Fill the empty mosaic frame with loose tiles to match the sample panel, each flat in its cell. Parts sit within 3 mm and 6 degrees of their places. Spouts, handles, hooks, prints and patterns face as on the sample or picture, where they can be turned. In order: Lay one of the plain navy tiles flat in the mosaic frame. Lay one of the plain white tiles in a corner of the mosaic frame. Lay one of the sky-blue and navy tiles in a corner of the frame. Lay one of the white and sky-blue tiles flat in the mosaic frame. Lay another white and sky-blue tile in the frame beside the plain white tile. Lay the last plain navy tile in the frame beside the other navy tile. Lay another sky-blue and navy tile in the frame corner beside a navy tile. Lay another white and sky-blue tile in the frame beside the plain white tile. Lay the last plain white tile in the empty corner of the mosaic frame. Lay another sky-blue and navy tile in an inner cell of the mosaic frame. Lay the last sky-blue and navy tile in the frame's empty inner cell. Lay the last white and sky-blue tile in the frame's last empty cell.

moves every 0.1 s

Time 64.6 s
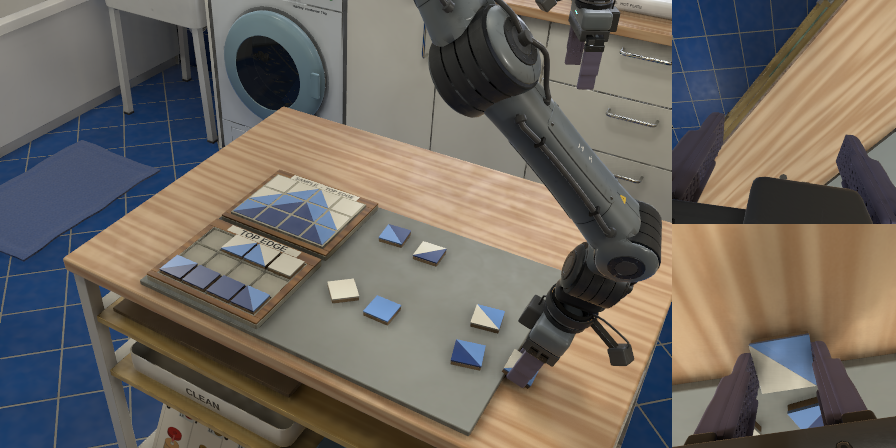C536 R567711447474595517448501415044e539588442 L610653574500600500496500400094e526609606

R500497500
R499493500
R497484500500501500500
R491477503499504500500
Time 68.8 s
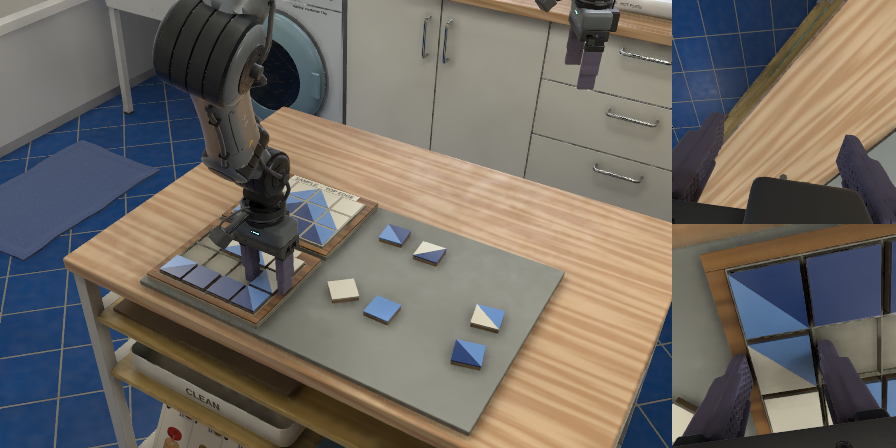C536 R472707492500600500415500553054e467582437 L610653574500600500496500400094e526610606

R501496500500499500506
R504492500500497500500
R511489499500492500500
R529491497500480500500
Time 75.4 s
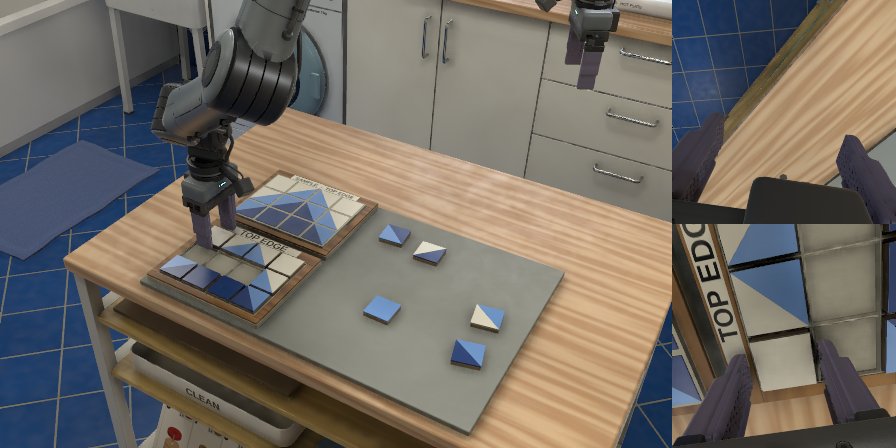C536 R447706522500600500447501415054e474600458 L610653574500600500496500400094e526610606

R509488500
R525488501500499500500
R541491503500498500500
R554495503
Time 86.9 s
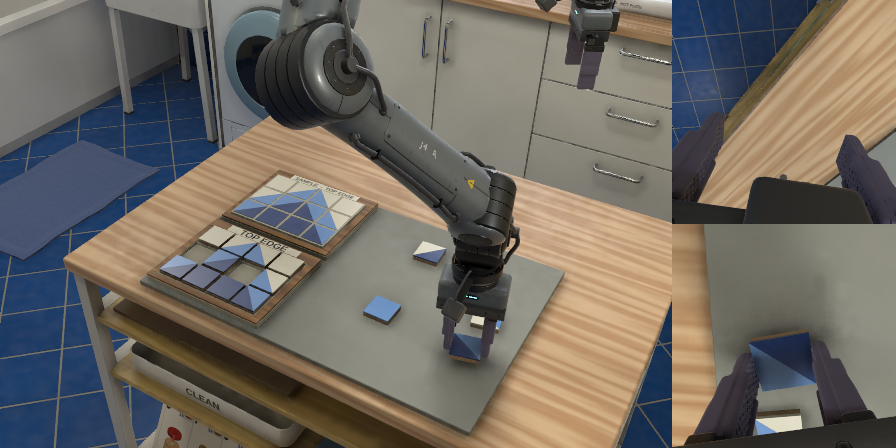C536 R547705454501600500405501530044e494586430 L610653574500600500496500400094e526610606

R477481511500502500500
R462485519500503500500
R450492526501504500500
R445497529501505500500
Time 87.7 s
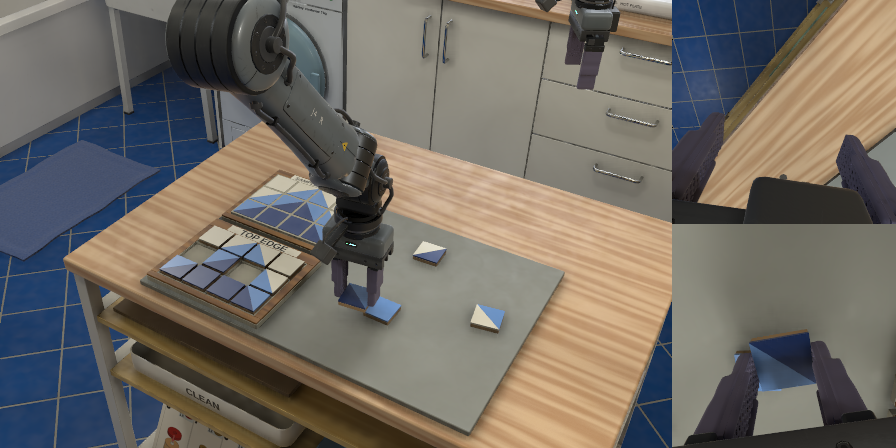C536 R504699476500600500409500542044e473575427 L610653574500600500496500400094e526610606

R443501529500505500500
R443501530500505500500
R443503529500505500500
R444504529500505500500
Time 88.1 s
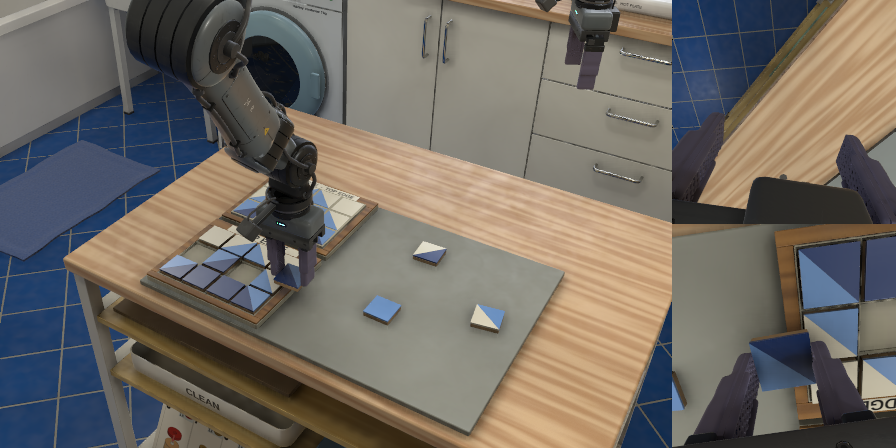C536 R482700488500600500412500548044e462575434 L610653574500600500496500400094e526610606

R448504527499504500500
R455504524499503500500
R470503516500503500500
R484502508
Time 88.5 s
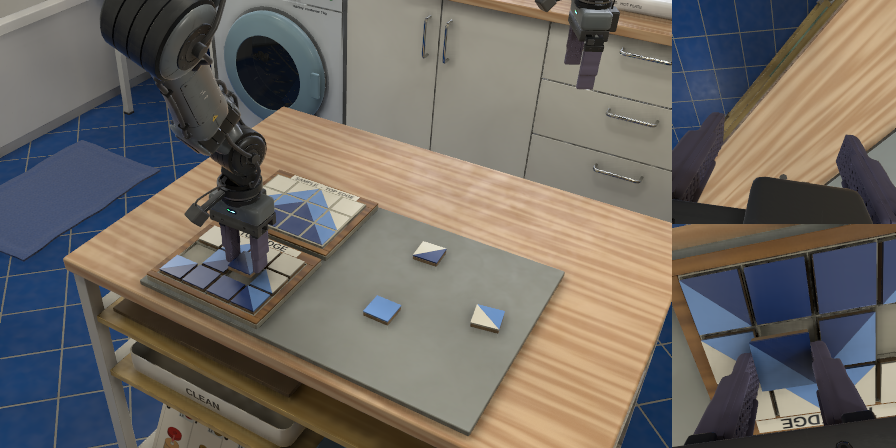C536 R462701498500600500415500553044e453577444 L610653574500600500496500400094e526610606

R495501502
R498500501
hold
hold
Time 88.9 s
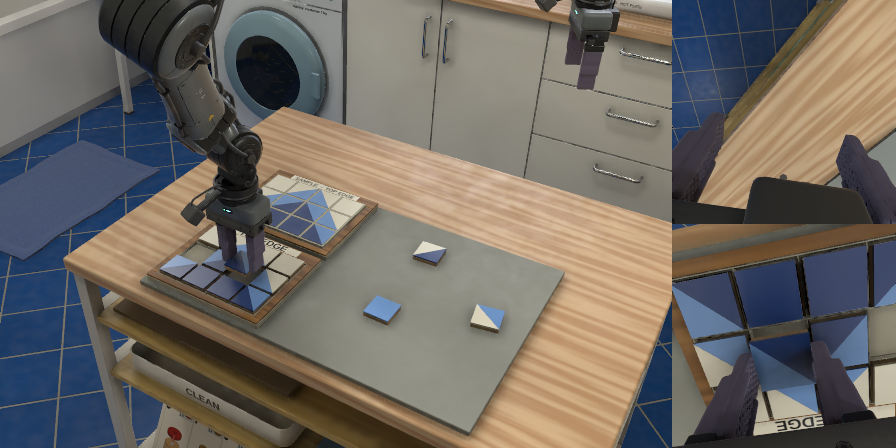C536 R461702499500600500415500553044e453577444 L610653574500600500496500400094e526610606

R501503500
R501505500
R501507500
R500507499
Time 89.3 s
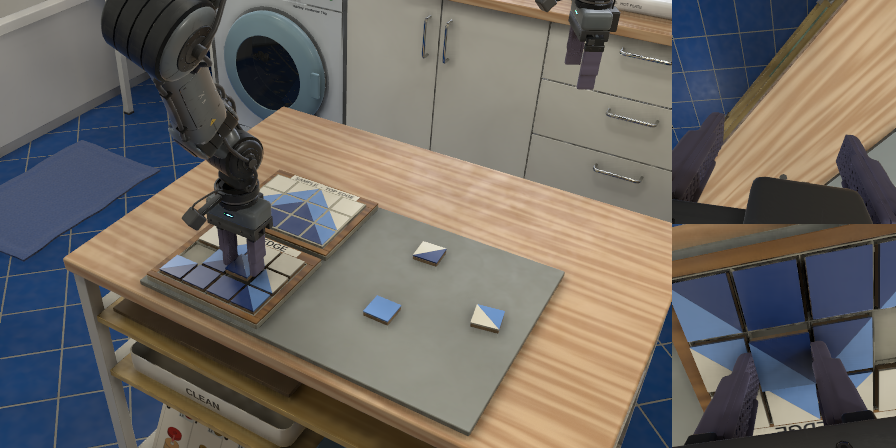C536 R461704498500600500415500553044e453578445 L610653574500600500496500400094e526610606

R500506500
R500504500
hold
R500501500500500500510
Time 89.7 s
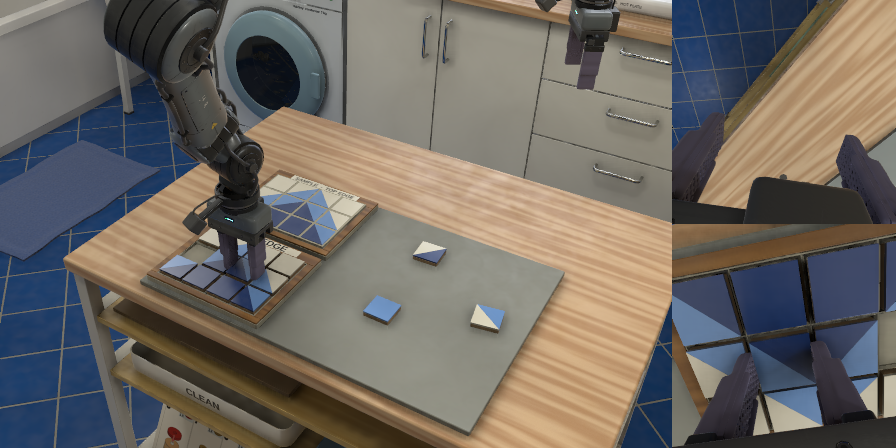C536 R461706498500600500415500553044e453579446 L610653574500600500496500400094e526610606

hold
R500500500
hold
hold
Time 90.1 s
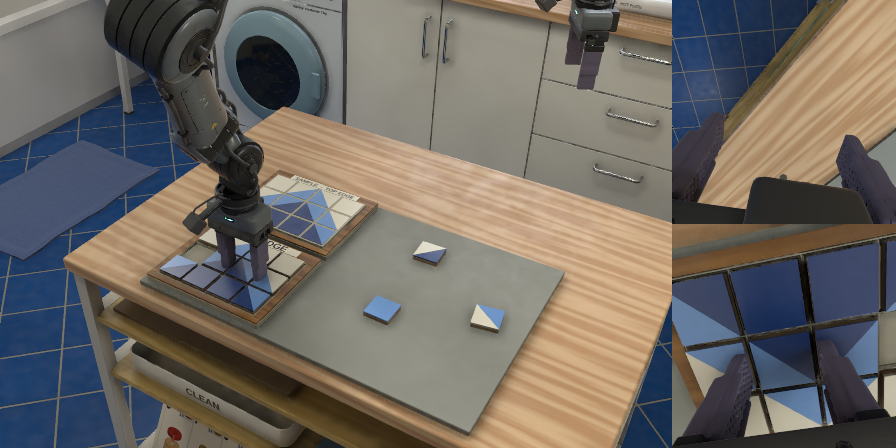C536 R461706498500600500415500553054e453579446 L610653574500600500496500400094e526610606

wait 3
R500499500
R500497500500500500506
R503493499
R510490497500499500500
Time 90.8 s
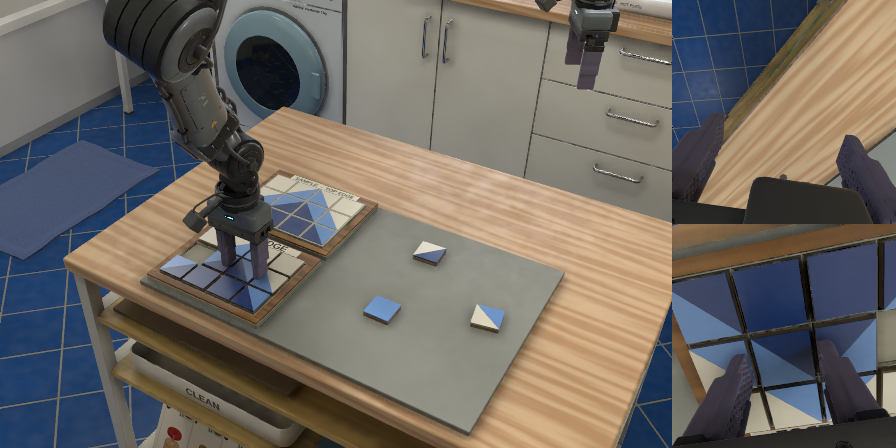C536 R461705498500600500415500553054e453578445 L610653574500600500496500400094e526610606

R526490493
R543493489500498500500
R556496486500497500500
R562498484500497500500
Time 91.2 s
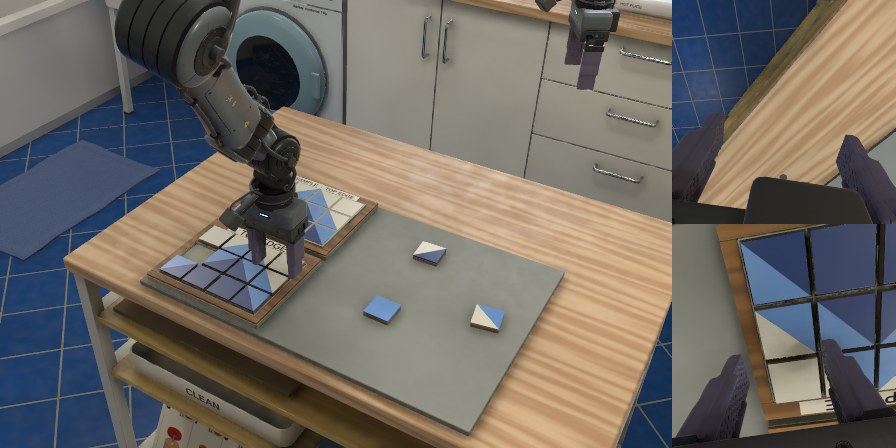C536 R479701494500600500414500550060e459578439 L610653574500600500496500400094e526610606

R563499483500496500500
R564500483500496500500
R564500484500497500500
R564500484500497500500
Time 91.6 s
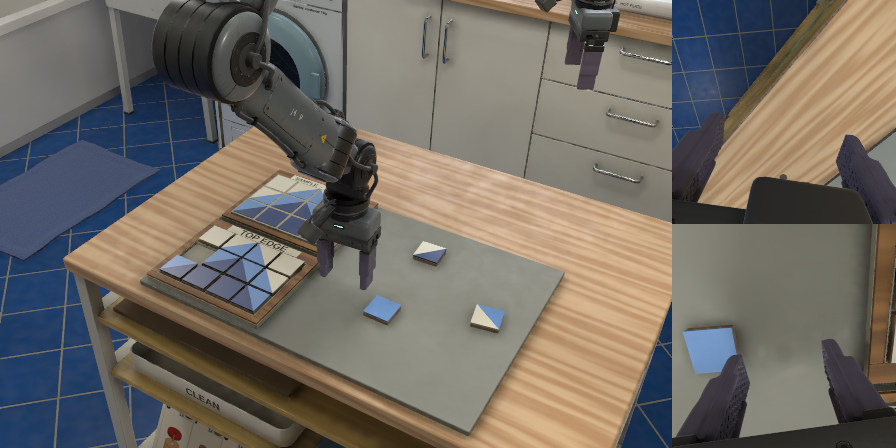C536 R507701486500600500411501546060e469581435 L610653574500600500496500400094e526610606

R564501484500497500500
R563501484501497500500e528518505
R563503483501496500500
R563504483500496500500
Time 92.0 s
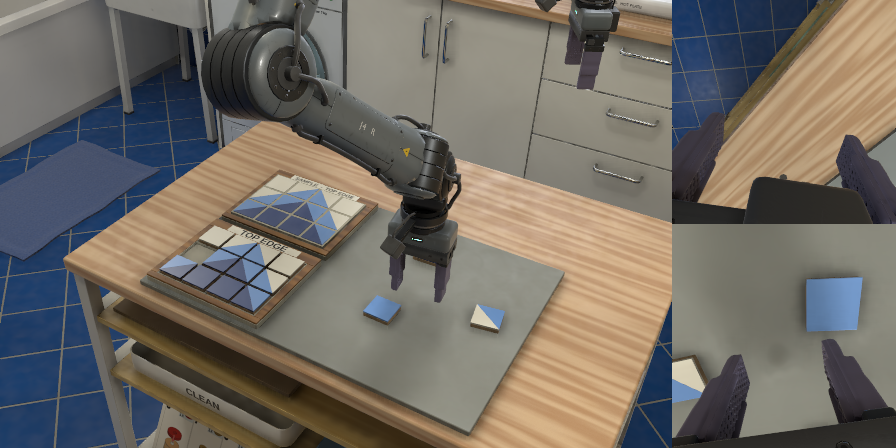C536 R535701479501600500409501541060e481589437 L610653574500600500496500400094e526610606

R558504485500497500500
R551504488500497501500
R534503491
R518502496500499500500
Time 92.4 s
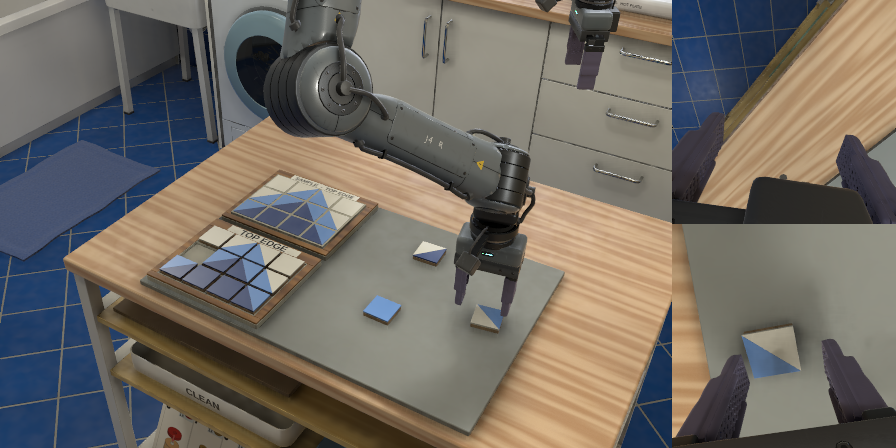C536 R557703473500600500407500537060e495596442 L610653574500600500496500400094e526610606

R505501498
hold
hold
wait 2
R500500500
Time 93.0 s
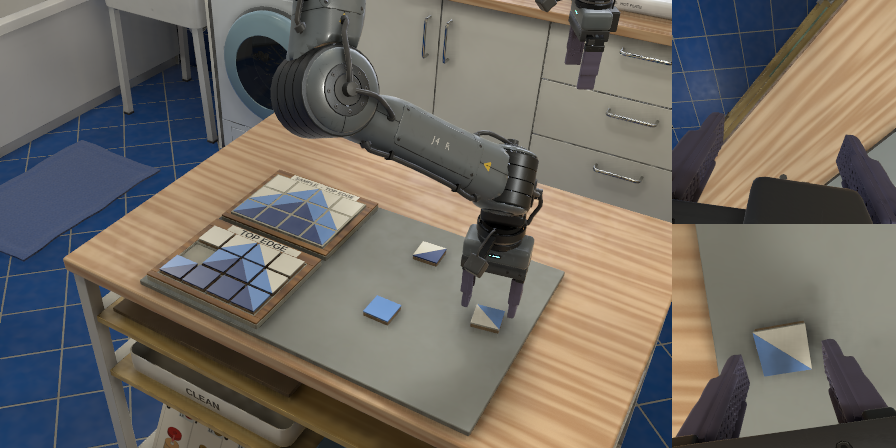C536 R558703473500600500407500537060e496597442 L610653574500600500496500400094e526610606

R500502500
R500506500
R500508500
R500510500
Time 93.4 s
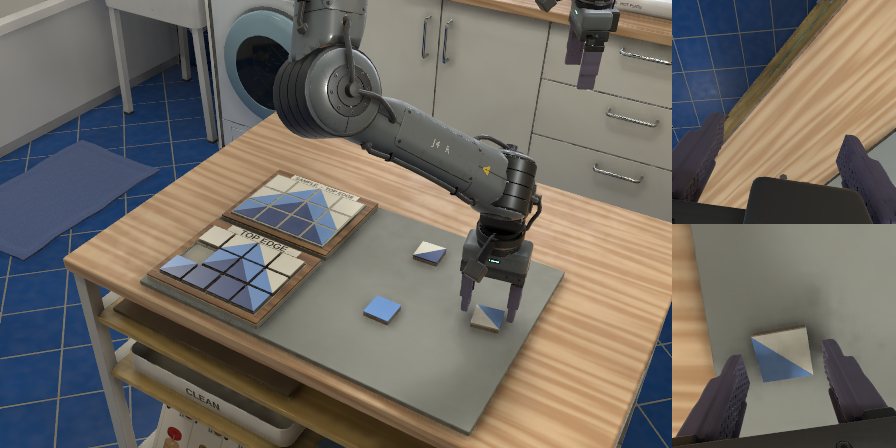C536 R558706472500600500407500537060e496597443 L610653574500600500496500400094e526610606

R501509500
R501507501
R500504501500500500480
R499502500
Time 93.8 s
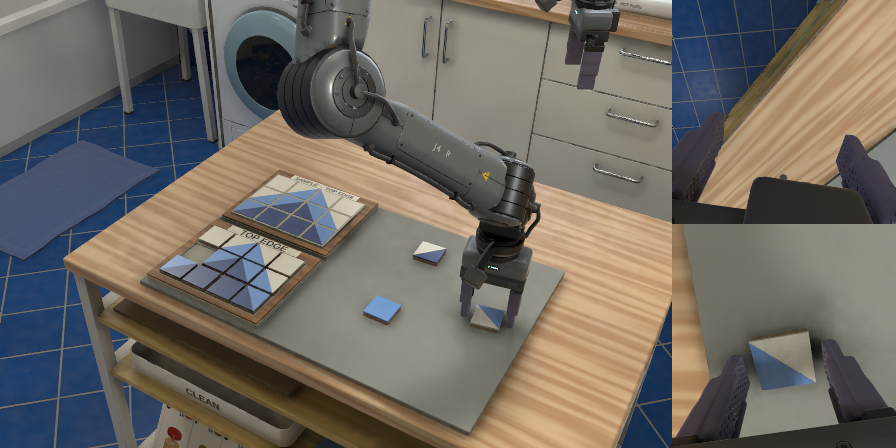C536 R559709473500600500407500537060e498598444 L610653574500600500496500400094e526610606

hold
R500501500
hold
R500500500
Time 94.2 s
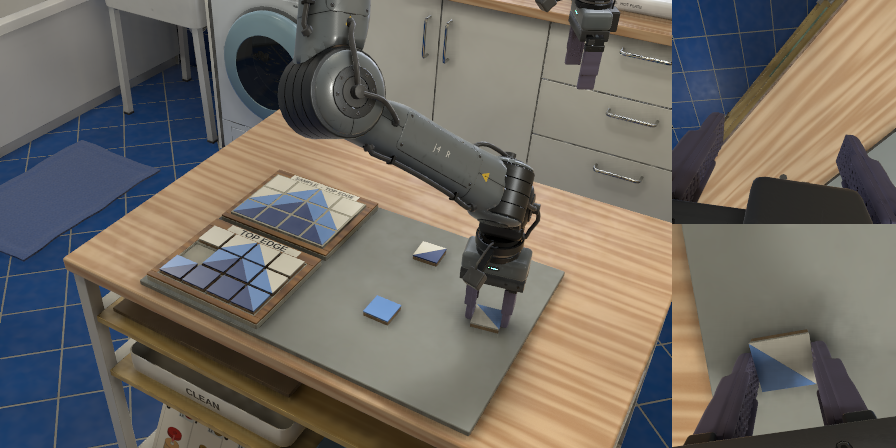C536 R559709473500600500407500537044e498598444 L610653574500600500496500400094e526610606

hold
hold
R500500500500500500495
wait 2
R500497500
R499494500
R497487501500502500500
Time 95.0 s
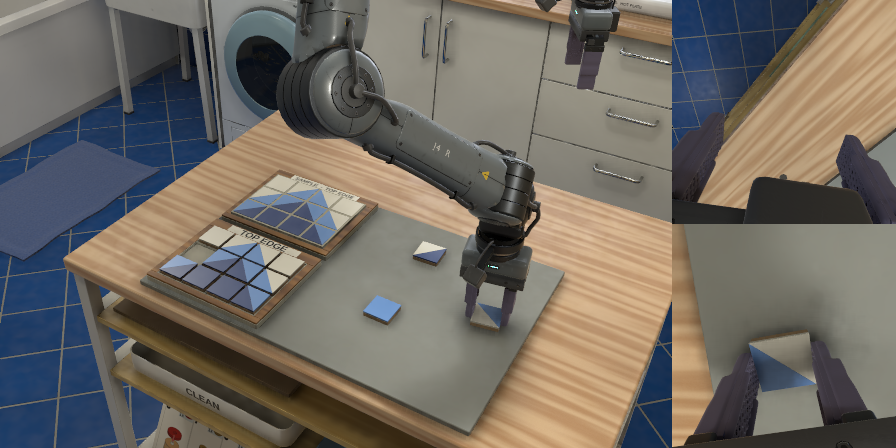C536 R558708473500600500407500537044e497598444 L610653574500600500496500400094e526610606

R491481503500504500500
R476481508500510500500
R459485513500517500500
R447492517500522500500
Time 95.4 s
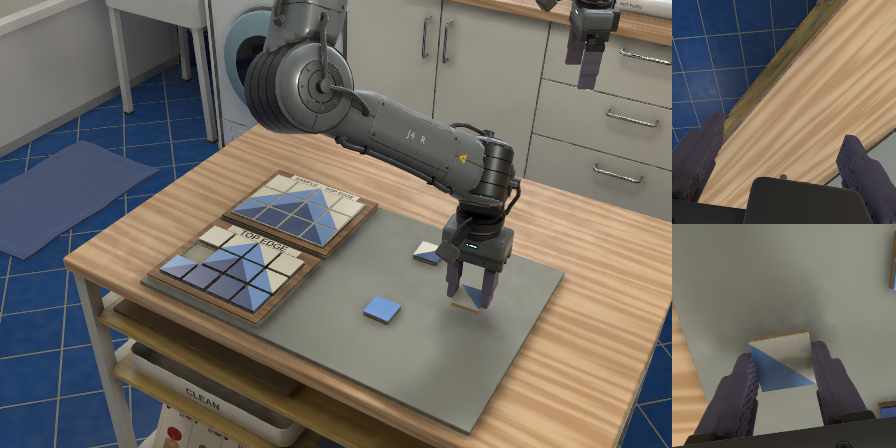C536 R548700476500600500414500551044e486594441 L610653574500600500496500400094e526610606

R442497519500525500500
R440500520500525500500
R440500520500525500500
R440500520500526500500
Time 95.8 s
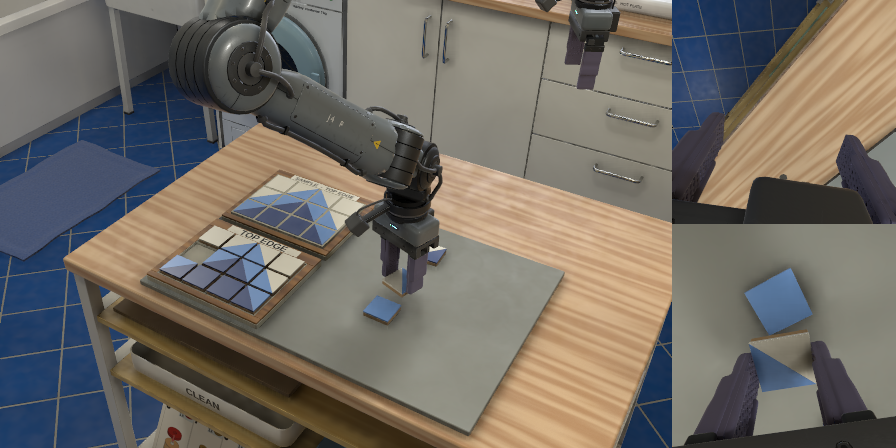C536 R522699485500600500439500579044e467587442 L610653574500600500496500400094e526610606

R440500520500526500500
R439500520500525500500
R440500519500525499500
R440500519499525499500
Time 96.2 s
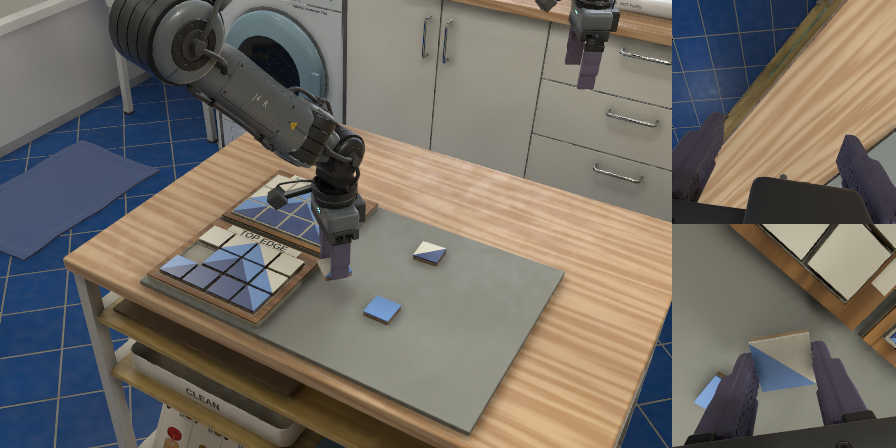C536 R495699493500600500474500597044e453579447 L610653574500600500496500400094e526610606

R440500520499525500500
R440501520500526500500
R441501519500526500500e480488519
R440502520500525500500e493496507
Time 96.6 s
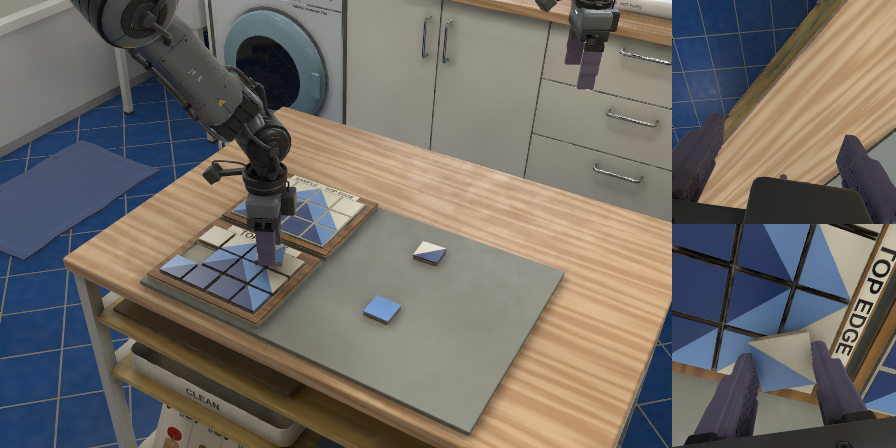C536 R469699502500600500514500599044e441573457 L610653574500600500496500400094e526609606

R441504519500525500500e500503503
R444505517500523501500e502507506
R452505516500520501500e498505512
R469504511500514500500e495502513
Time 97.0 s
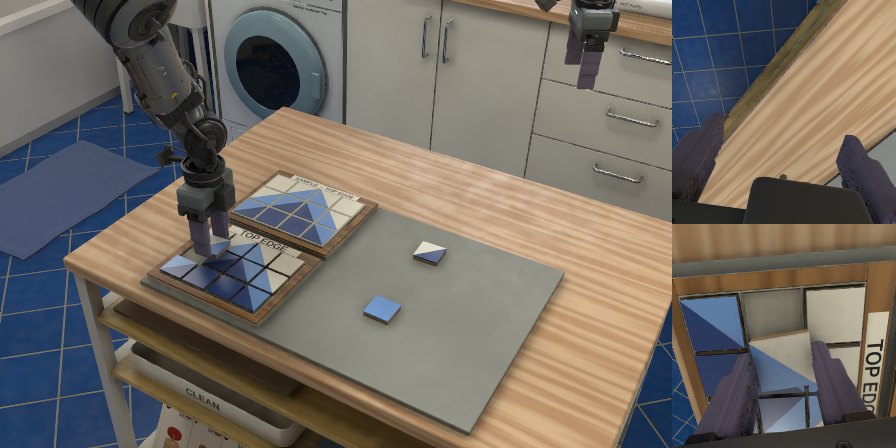C536 R445701510500600499547501588044e440575460 L610653574500600500496500400094e526610606

R482501506500508500500e495499509
R493500501
hold
hold
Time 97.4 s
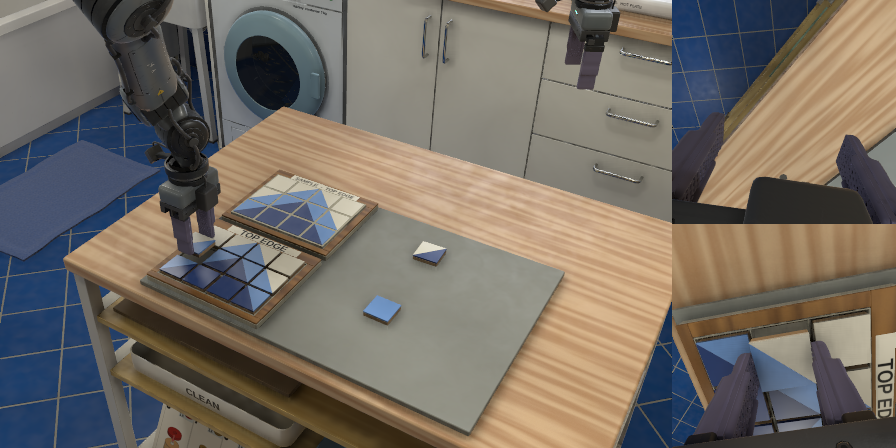C536 R440702512500600499553501585044e439575463 L610653574500600500496500400094e526610606

hold
R500502500
R500505501
R500507501
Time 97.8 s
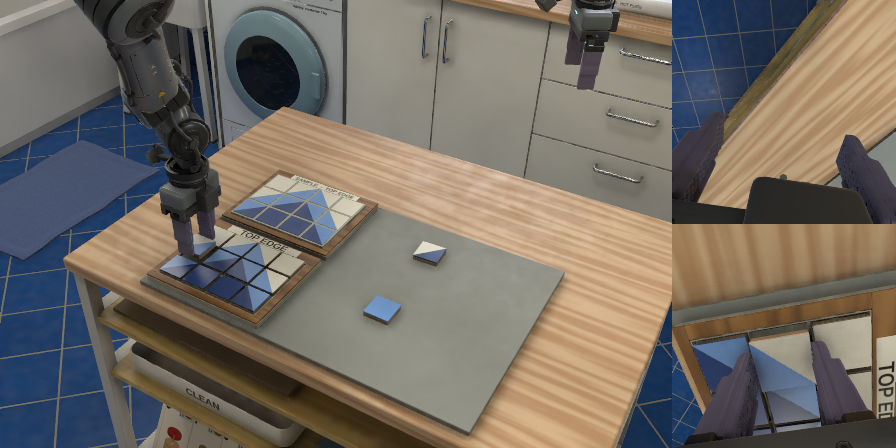C536 R440703512500600499553501585044e439575463 L610653574500600500496500400094e526610606

R500507500
R500505499
R500503499
R500502500
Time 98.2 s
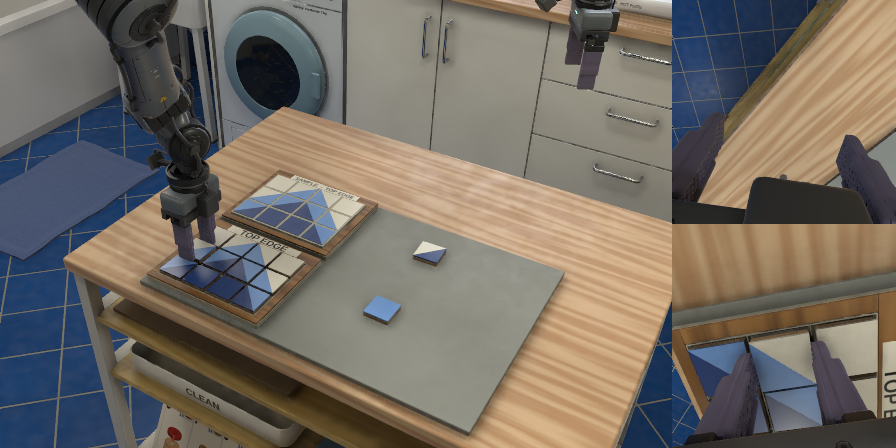C536 R440705512500600499553501585044e440577464 L610653574500600500496500400094e526610606

R500501501500500500510
hold
R500500500
hold
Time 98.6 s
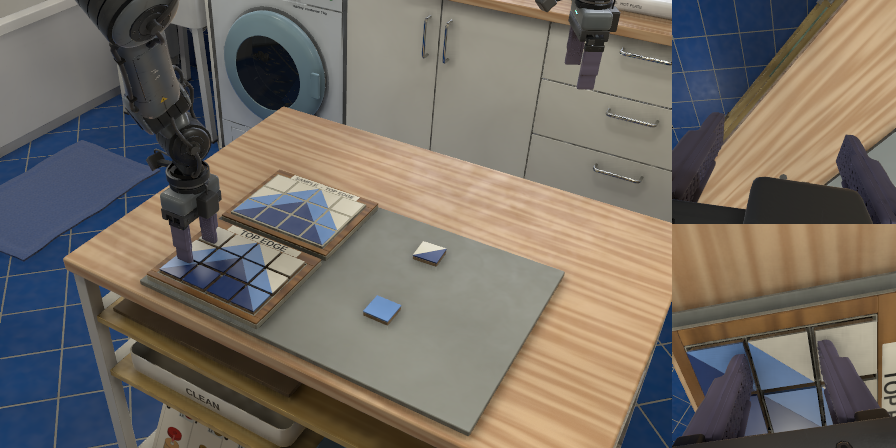C536 R440706512500600499553501585054e440577465 L610653574500600500496500400094e526610606

hold
hold
R500494500
R501485500500500500540
R503467502e504491476
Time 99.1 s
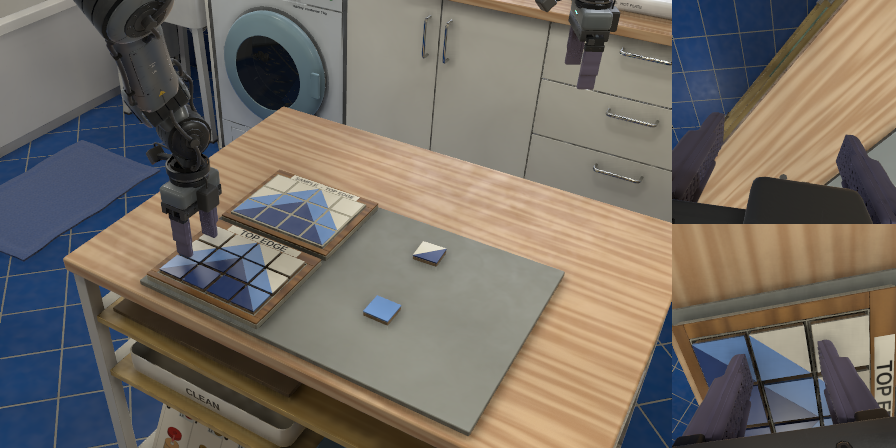C536 R440701512500600499553501585054e439575463 L610653574500600500496500400094e526610606

R508450505e514494463
R517441511e518499467
R522443517e510499483
R519460515e501499496
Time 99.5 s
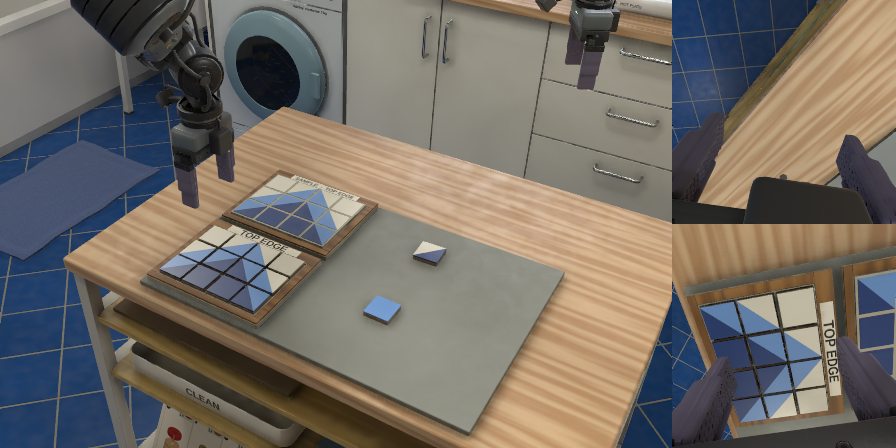C536 R448677518499600500553500585088e444573451 L610653574500600500496500400094e526610606

R512479510e498500503
R507492504
R503498502
hold
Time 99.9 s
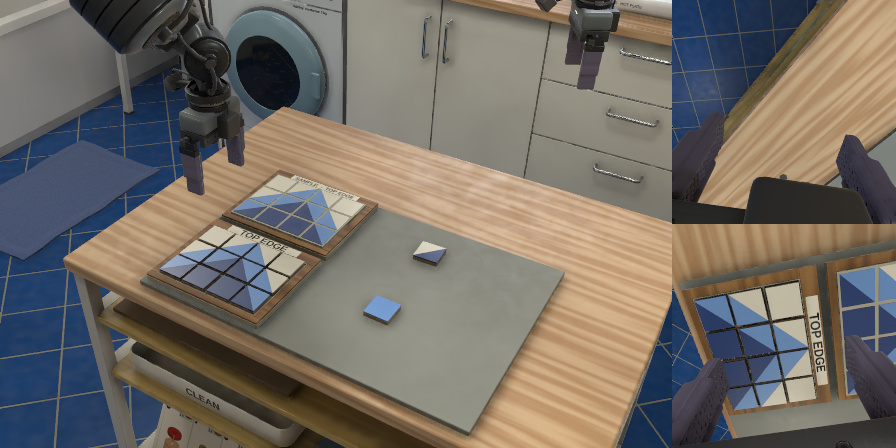C536 R450673519500600499553501585094e444573451 L610653574500600500496500400094e526610606

hold
hold
hold
hold
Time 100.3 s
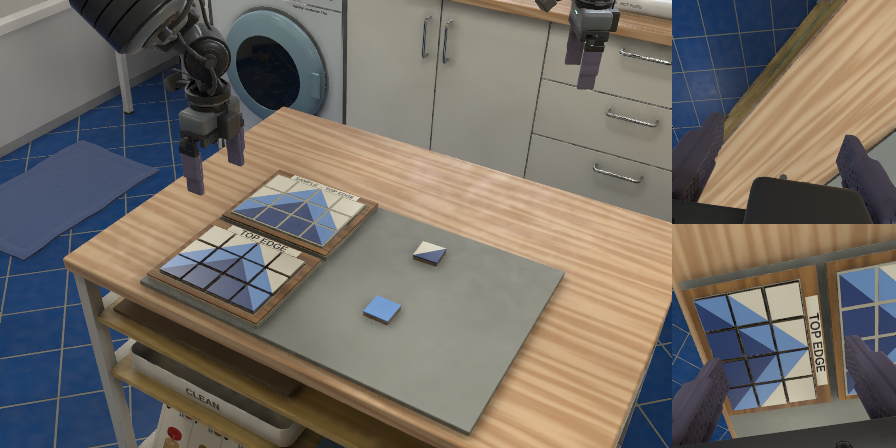C536 R450673519500600499553501585094e444573451 L610653574500600500496500400094e526610606

hold
hold
hold
hold
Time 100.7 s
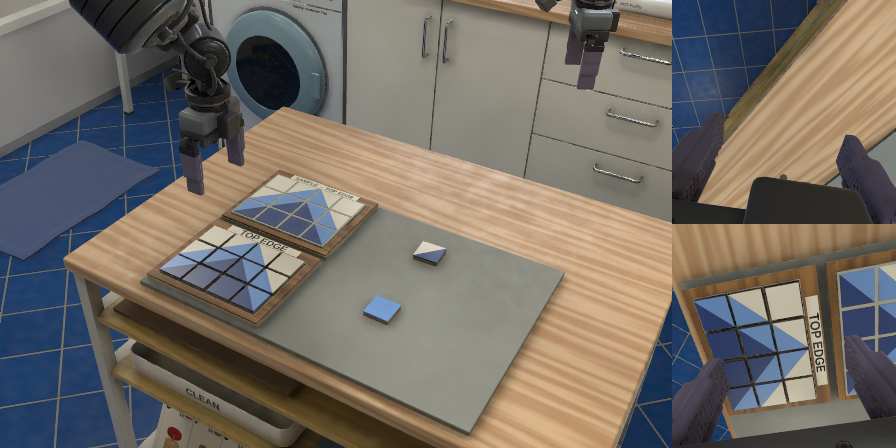C536 R450673519500600499553501585094e444573451 L610653574500600500496500400094e526610606

done
